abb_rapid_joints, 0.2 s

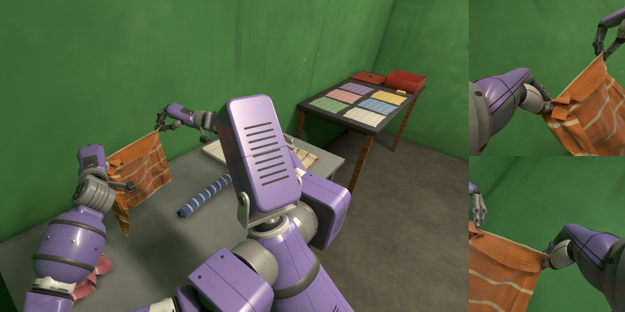R joints 119 43 -55 115 41 -58 51, 597 -50 1248, 69 34 -64, 58 28 76, 0, tips 15 39 125, 21 50 126, 4 49 125, -12 47 122. L joints 123 68 -65 120 52 -41 51, 582 168 1217, 67 -34 -66, -62 22 -75, 0, tips 16 -38 125, 22 -50 125, 7 -50 127, -13 -47 122. Torso joints 369. Base. Camera -134 419 1702, 53 -64 -56, -75 -67 5
T_ROB_R: MoveAbsJ [119.1,43.0,-55.3,115.0,40.8,-58.0,50.6], vmax, fine, tool0;
T_ROB_R: g_MoveTo 0.0;
T_ROB_R: Set_thumb [15.3,39.4,125.4];
T_ROB_R: Set_index [21.4,50.5,125.7];
T_ROB_R: Set_middle [4.0,49.0,125.2];
T_ROB_R: Set_ring [-12.2,46.7,121.9];
T_ROB_L: MoveAbsJ [122.9,67.6,-65.1,119.8,52.0,-41.0,51.0], vmax, fine, tool0;
T_ROB_L: g_MoveTo 0.0;
T_ROB_L: Set_thumb [16.4,-38.1,125.4];
T_ROB_L: Set_index [21.7,-49.5,125.4];
T_ROB_L: Set_middle [7.2,-50.2,126.6];
T_ROB_L: Set_ring [-12.6,-47.0,121.9];
Set_torso [369.1];
Set_base [0.0,0.0,0.0];

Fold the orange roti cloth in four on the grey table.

T_ROB_R: MoveAbsJ [119.8,39.4,-54.9,113.7,38.1,-57.9,51.7], vmax, fine, tool0;
T_ROB_R: Set_thumb [18.8,75.8,107.1];
T_ROB_R: Set_index [18.5,29.3,115.9];
T_ROB_R: Set_middle [4.9,40.0,120.4];
T_ROB_R: Set_ring [-12.2,46.6,121.9];
T_ROB_L: MoveAbsJ [121.7,69.1,-65.0,119.7,54.5,-40.2,52.3], vmax, fine, tool0;
T_ROB_L: Set_thumb [19.8,-74.3,107.3];
T_ROB_L: Set_index [18.9,-29.1,115.8];
T_ROB_L: Set_middle [4.8,-39.5,120.0];
T_ROB_L: Set_ring [-12.6,-47.4,121.8];
